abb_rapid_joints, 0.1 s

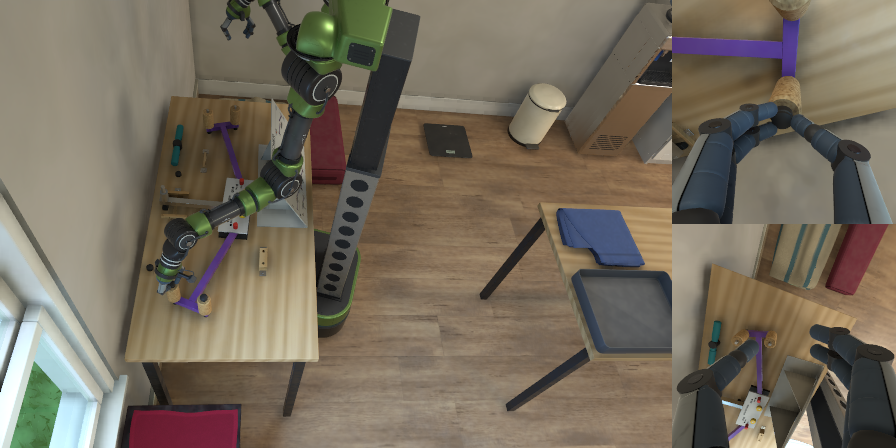R joints 29 8 124 36 -107 127, 472 -374 1186, 5 -9 -99, -77 -64 2, 53, tips 0 -36 145, 12 35 147, -12 35 146. L joints 50 5 86 -13 -57 -145, 383 582 941, 11 -10 -99, 20 98 -8, 13, tips 0 16 145, 12 -15 146, -12 -14 146. Torso joints 831. Base. Camera -72 1293 2446, 0 -59 -81, -97 -20 15
T_ROB_R: MoveAbsJ [28.9,8.1,124.1,35.6,-107.2,127.5], vmax, fine, tool0;
T_ROB_R: g_MoveTo 53.4;
T_ROB_R: Set_thumb [0.0,-35.5,145.5];
T_ROB_R: Set_index [11.5,34.8,146.6];
T_ROB_R: Set_middle [-11.5,35.2,146.3];
T_ROB_L: MoveAbsJ [50.1,4.5,86.0,-13.0,-56.7,-145.2], vmax, fine, tool0;
T_ROB_L: g_MoveTo 13.2;
T_ROB_L: Set_thumb [0.0,15.6,144.6];
T_ROB_L: Set_index [11.5,-15.4,146.4];
T_ROB_L: Set_middle [-11.5,-14.0,145.9];
Set_torso [831.5];
Set_base [0.0,0.0,0.0];

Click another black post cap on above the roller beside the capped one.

T_ROB_R: g_MoveTo 54.0;
T_ROB_R: Set_thumb [0.0,-35.0,145.3];
T_ROB_R: Set_index [11.5,34.6,146.7];
T_ROB_R: Set_middle [-11.5,36.0,146.3];
T_ROB_L: MoveAbsJ [49.7,4.4,86.5,-13.7,-57.0,-145.2], vmax, fine, tool0;
T_ROB_L: g_MoveTo 11.3;
T_ROB_L: Set_thumb [0.0,15.7,144.6];
T_ROB_L: Set_middle [-11.5,-14.5,145.9];
Set_base [0.0,0.1,0.0];
